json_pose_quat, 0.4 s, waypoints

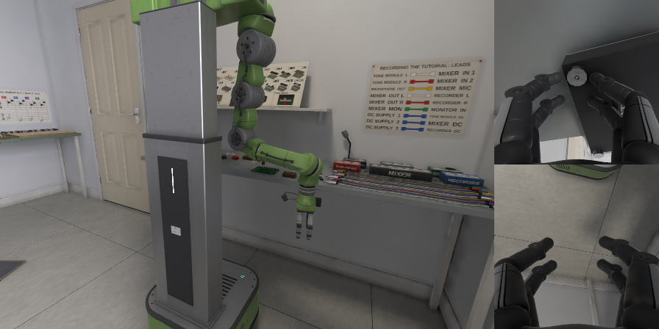R 36 -434 660, 0 0 -100, 98 22 0, 60, tips 18 -38 147, 18 38 147, -18 38 147, -18 -38 147. L 487 442 868, 2 6 -100, -96 27 0, 34, tips 19 25 147, 18 -25 147, -18 -25 146, -18 24 146. Base. Camera -764 -577 1107, 87 42 -24, 44 -90 2
{"right": {"position": [0.036, -0.434, 0.660], "rotation": [0.001, 0.626, 0.780, 0.001], "gripper": 0.060, "thumb": [0.018, -0.038, 0.147], "index": [0.018, 0.038, 0.147], "middle": [-0.018, 0.038, 0.147], "ring": [-0.018, -0.038, 0.147]}, "left": {"position": [0.487, 0.442, 0.868], "rotation": [0.027, -0.603, 0.797, 0.020], "gripper": 0.034, "thumb": [0.019, 0.025, 0.147], "index": [0.018, -0.025, 0.147], "middle": [-0.018, -0.025, 0.146], "ring": [-0.018, 0.024, 0.146]}, "base": [0.000, 0.000, 0.000]}

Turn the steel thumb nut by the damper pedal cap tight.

{"right": {"position": [0.036, -0.435, 0.660], "thumb": [0.018, -0.039, 0.147]}, "left": {"position": [0.471, 0.438, 0.867], "rotation": [0.015, -0.894, 0.446, 0.030], "ring": [-0.018, 0.025, 0.146]}}
